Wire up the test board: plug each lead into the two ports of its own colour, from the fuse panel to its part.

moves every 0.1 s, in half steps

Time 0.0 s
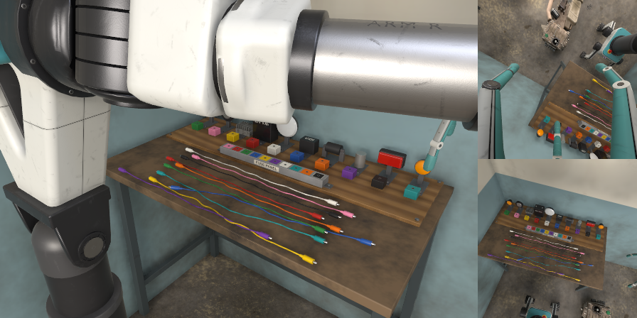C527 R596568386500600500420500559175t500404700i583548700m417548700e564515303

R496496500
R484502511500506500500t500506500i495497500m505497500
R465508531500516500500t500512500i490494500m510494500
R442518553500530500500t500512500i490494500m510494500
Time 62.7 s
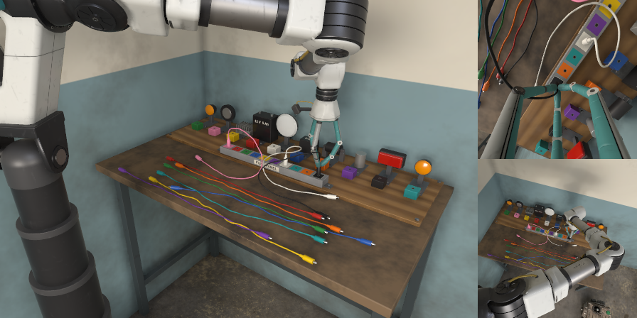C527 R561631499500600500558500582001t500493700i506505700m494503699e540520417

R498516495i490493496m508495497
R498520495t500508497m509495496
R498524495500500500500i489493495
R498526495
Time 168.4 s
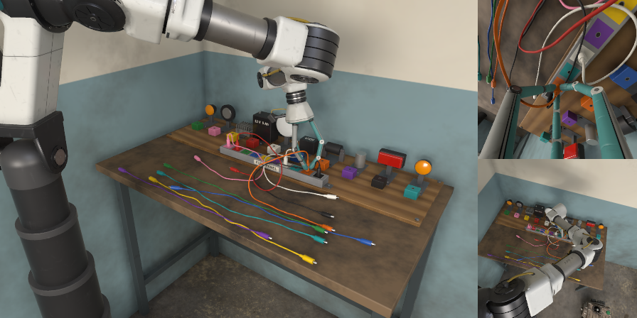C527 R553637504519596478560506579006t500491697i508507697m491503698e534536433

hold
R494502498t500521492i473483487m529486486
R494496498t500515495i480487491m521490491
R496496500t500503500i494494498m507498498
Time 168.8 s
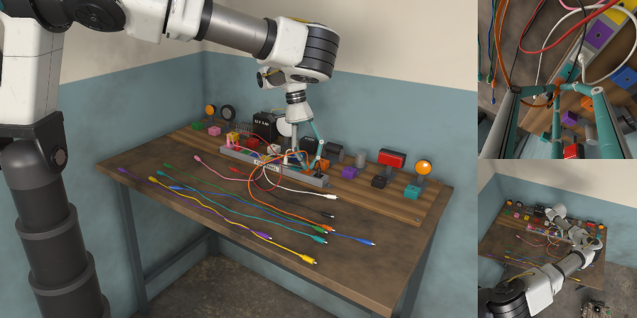C527 R553637504519596478560506579007t500491697i509507698m491503698e534536433

R497494501t500494502i504500501m497504501
R498490499508500508500t500493502i505501502m495505502
R502484496516500513500m496505501
R503476493524500519500t500498501m497504501
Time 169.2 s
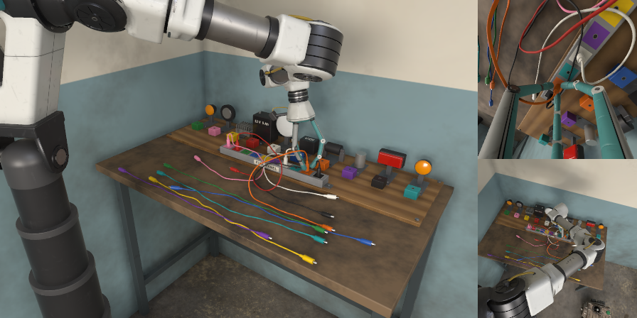C527 R553636505515597482560505580018t500484700i513508700m487507699e535534431

R504472491527500523500t500501500
R504468491527500523500i500499500
R503468493525500522500
R502474494519500517500i499500500m498500501
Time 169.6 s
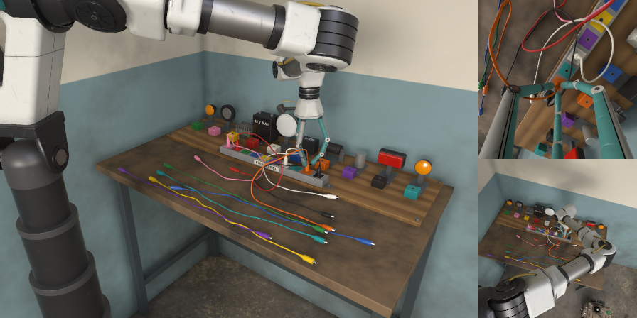C527 R553632504503600496560501580018t500485700i513507700m487509700e538527422

hold
hold
Rm499499500
hold
Rm500498500
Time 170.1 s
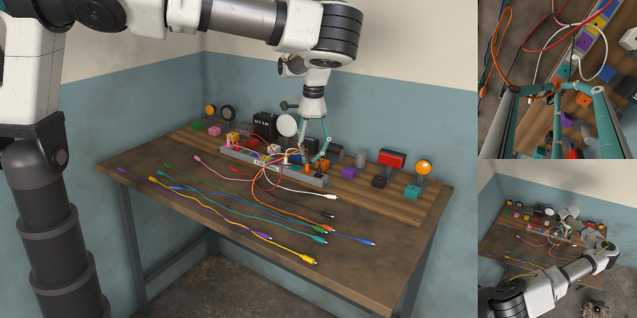C527 R553631505499600500560501580018t500485700i513508700m486508700e539525419

hold
Rm500499500
hold
R497498497m499500499
R493498495
R492498492t500504500i496497500m504498500
Rt500505500i495497500
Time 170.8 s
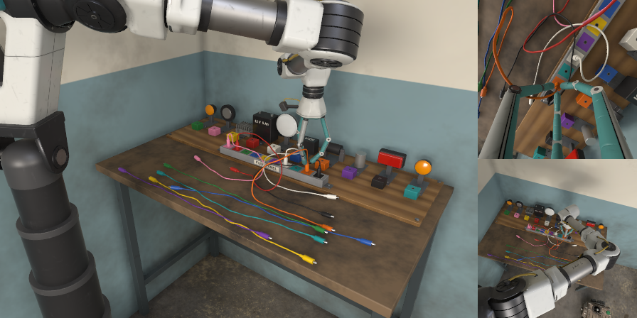C527 R553631504500600499560501580012t500488700i511506700m489506699e539524419

Rt500505500i495497500
Rt500505500i495497500m505498500
Rt500505500i495497500m505497500
Rt500505500i495497500m505497500
Rt500504499i494497498m505497498
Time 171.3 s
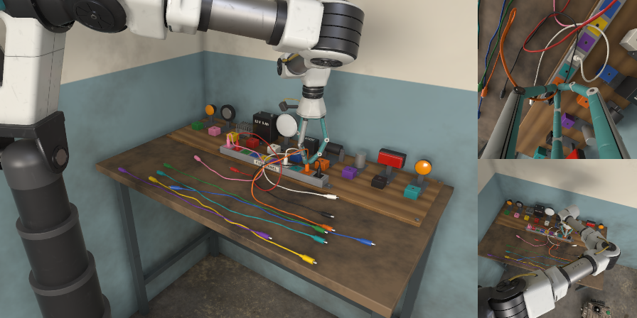C527 R552631504500600500560501580003t500493700i506504701m492505701e539524419

Rt500509496i488493494m511494495
Rt500514495i483490492m517490493
Ri483490492m517490493
Rt500513495
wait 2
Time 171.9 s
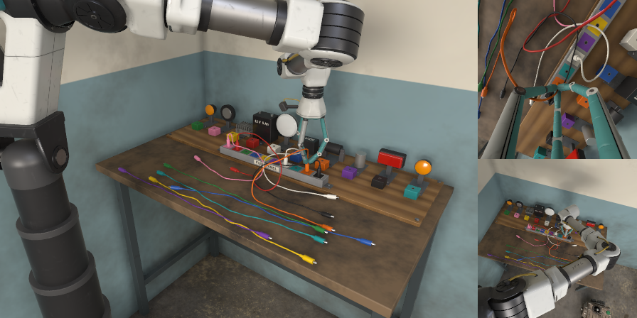C527 R552631504500600500560501580001t500494700i506503700m493505700e539524419

hold
R498498499i484491493m515490493
R500498500t500511496i485491494m514491494
R500500500t500510496i486492494m513492494
R500504500i487492494
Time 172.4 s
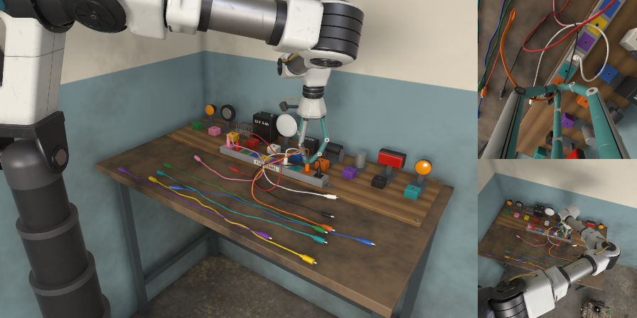C527 R553631504500600500560501580001t500494700i506503700m493505700e539524419

R498508499m512492495
R498512499t500509497i487493495m512493495
R497516497i488493495
R495520496
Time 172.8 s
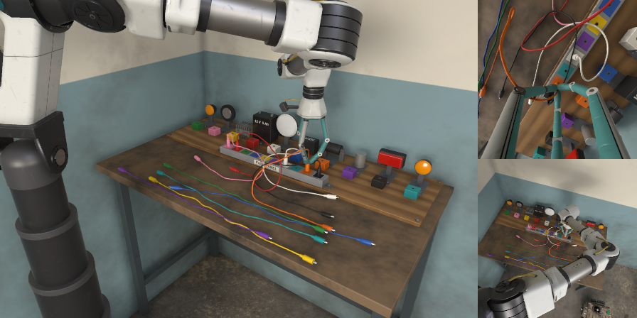C527 R553631504500600500560500580001t500494699i506503700m493505700e539525419

R495524496
R495528496
R495528496m511493496
R494528493
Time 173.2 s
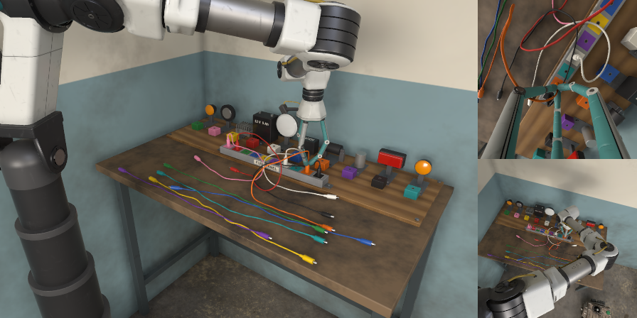C527 R553633504500600500560500580001t500494699i505503700m493505700e539526420

hold
hold
hold
R496516494
R498510495
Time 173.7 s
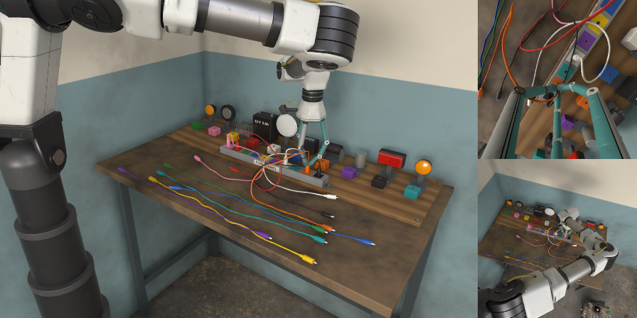C527 R553633504500600501560499580001t500494699i505503699m492505699e539526420

R498502495
R497498497
R497496497
R497494497
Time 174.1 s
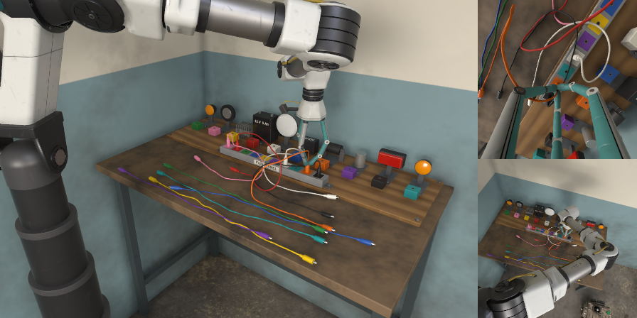C527 R553633504500600500560500580001t500494699i506503700m492505700e539526420

hold
hold
hold
Rt500506497i490495496m510494496
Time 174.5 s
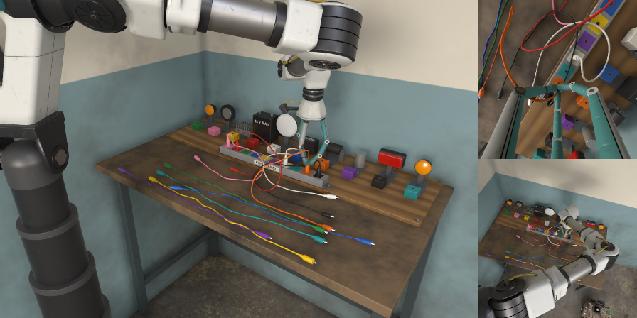C527 R553633504500600500560501580001t500494700i506503700m492505700e539525419

R494498498t500498499i499499498m502498498
R494496498t500490500i508505499m494503499
R494488498t500487501i511506500m491505500
R495462496i510506501m491505500
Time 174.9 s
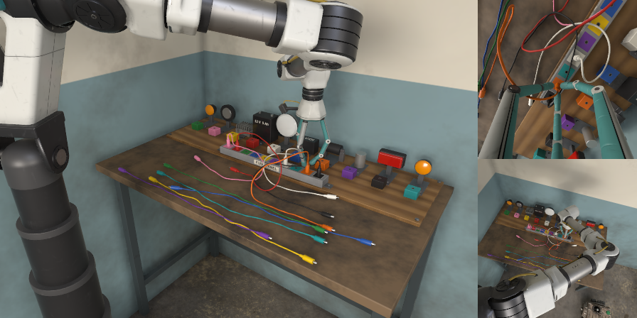C527 R552632504500600499560501580020t500483700i514508699m487508699e539525419

R497436492t500496500m492504500
R495416476500494500500i501501500
R491410459498486499500
R490424448494474499500m501499500
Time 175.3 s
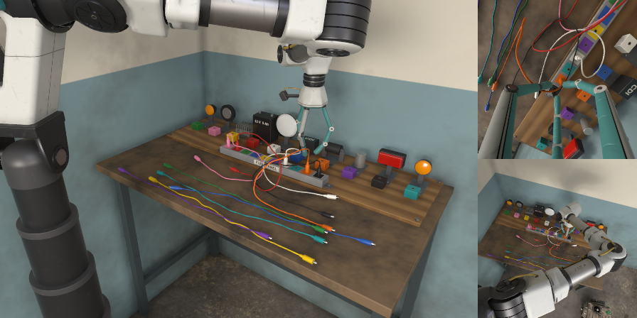C527 R552620500500600499556501583028t500481700i517510700m480511699e540519415

R489442445492462499500m502499500
R488460442489454500500m503499500
R487472440489450500500
R485478433489450500500
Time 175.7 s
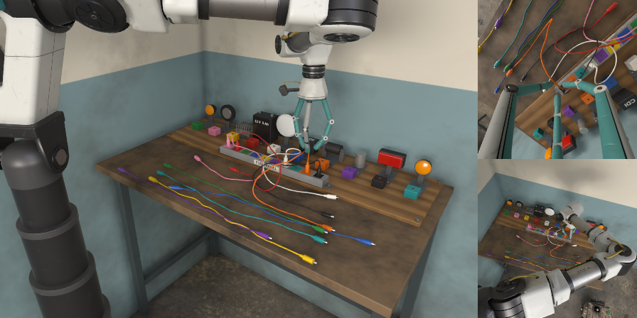C527 R551614491501600494535505594026t500481700i517510700m483510699e541512409

R486484426489450500500
R486488422487448499500
R485492419487448499500
R485498419487448499500
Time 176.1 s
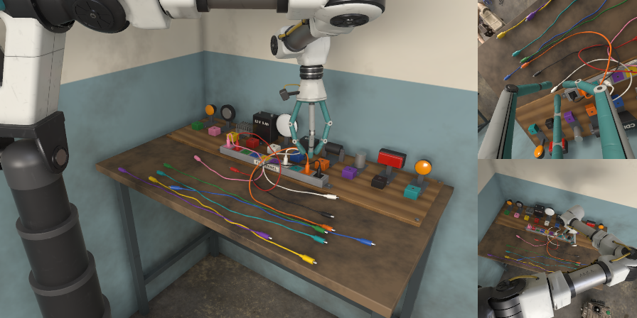C527 R549613479504599489508511599026t500481700i517510700m483510699e541505403

R483502419489450500500
R484508417489450500500
R483512419490450498500e492464468
R484518421490448498500e492470473
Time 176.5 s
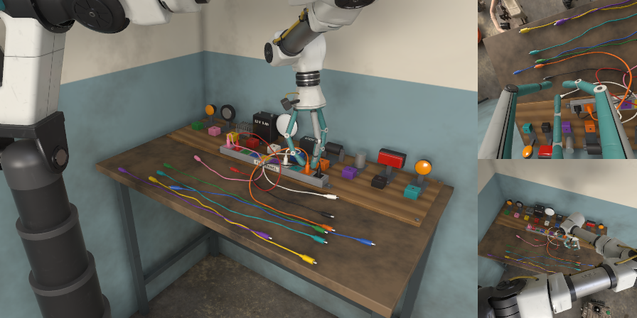C527 R547614466509598485481516597026t500481700i517510700m483510699e540497397

R484522426489448500500
R486528431489448500500
R486532437489450500500
R487538444488450497500
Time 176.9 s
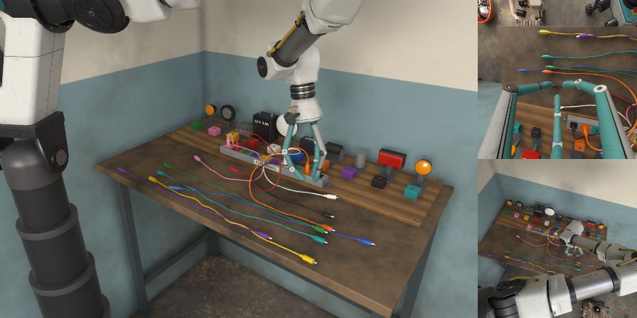C527 R546618457513598483458521588026t500481700i517510700m483510699e539493394

R488540451488450497500
R489544460490448498500
R490548467489450500500
R491554475491456501500
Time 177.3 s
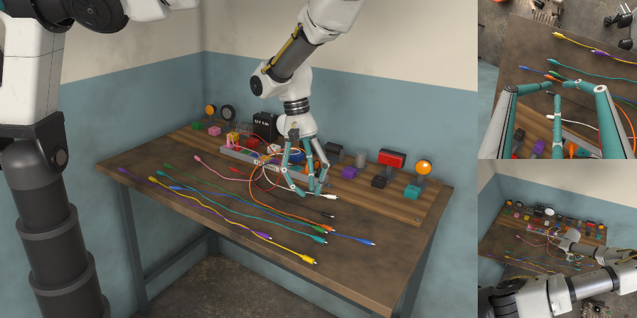C527 R545626449520596481433527569026t500481700i517510700m483510699e539494394

R491560481492464499500
R495562487496476498500
R495558491
R497540497
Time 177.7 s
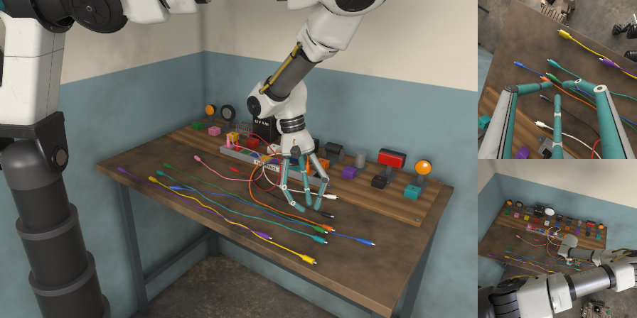C527 R545636447522596482425529560026t500481700i517510700m483510699e540499397

hold
R498506499500500500500
R496500498
hold
hold
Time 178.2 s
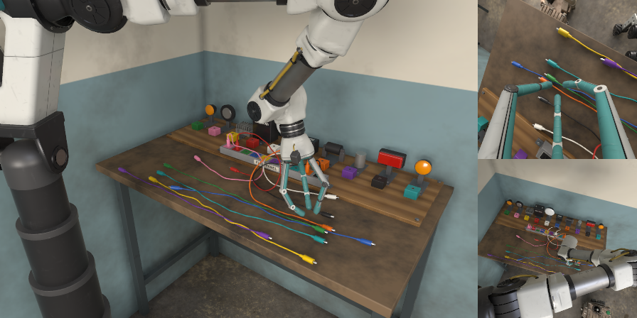C527 R545638447522596482425529559026t500481700i517510700m483510699e540501398

R496510498491500490500t500504500i497498500m503498500
R498522499483500479500t500510497i487493496m512493496
R496532500476502470500t500502500i498499500m501499500
R497536501475502467500t500506498i493496497m506496498
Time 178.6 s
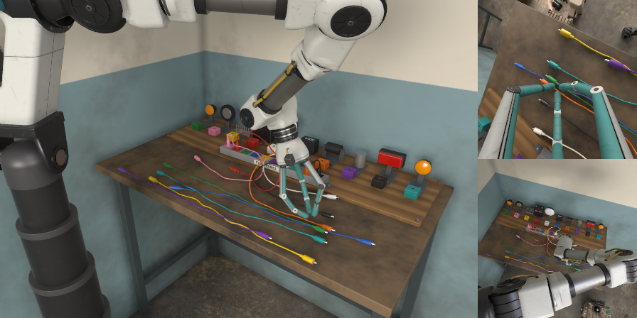C527 R545641447532591474429541557012t500487698i510506698m489506698e540509402

R496534500478502471500t500497502i505502502m496502503
R496532500484502478500
R498526499489500484500m496502502
R502520496t500497500i503502501m497502500
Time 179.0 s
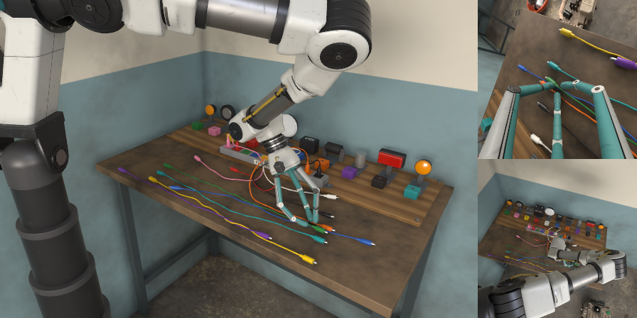C527 R546646446542584465435554553017t500485700i513507699m487508700e540522408

R507510490499500497500
R513502484503500503500
R520496478508500508500t500497500i502502500m498501500
R523492477510500511500m498501500
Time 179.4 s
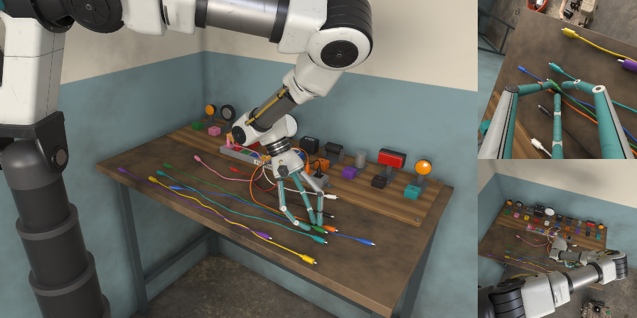C527 R548647444540585467434552554023t500482700i516509700m485509700e540522407

R522492479510500513500
R518492484512500514500t500503500i497498500m502498500
R509494489514500517500t500506499i493495498m507496498
R502494494519500521500t500518494i477486491m523487491
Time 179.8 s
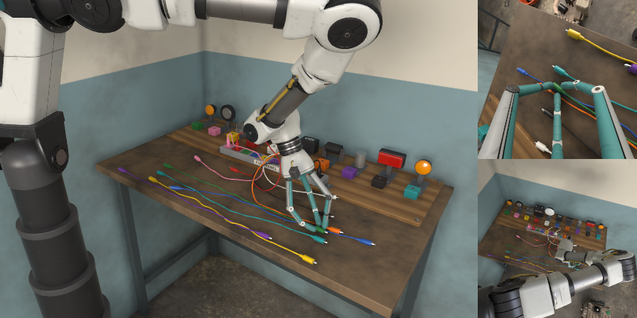C527 R551647442533590472430543557014t500486699i511506699m489506698e540514403

R500494496521500527500t500504499i495497498m505497499
R502496496521500527500t500495502i506504502m495504503
R502502496515500520500i509508504m492507504
R501508498
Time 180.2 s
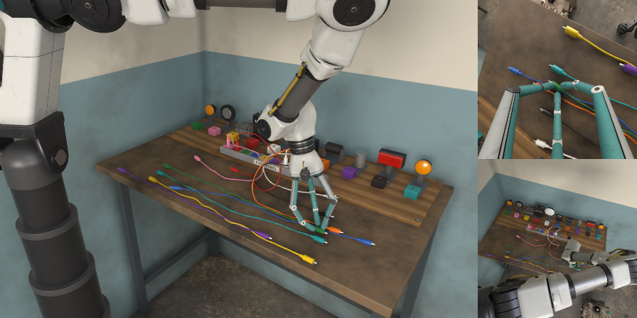C527 R550647443522596481426529560015t500485699i512507699m488507700e540505400

R502508496505500504500i501501500m498501500
R503506493
R506508492
R508508491
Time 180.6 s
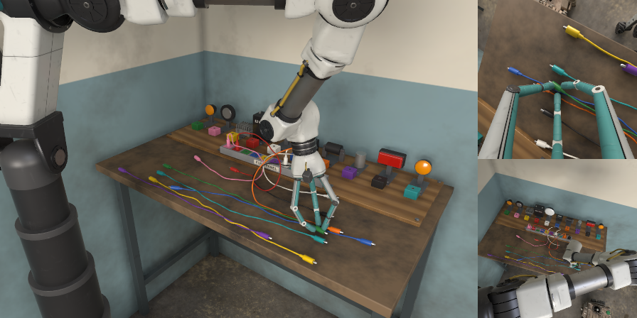C527 R551647442521596483425527561018t500485699i513508699m486508700e540504399

R506508492
Rt500500501
hold
hold
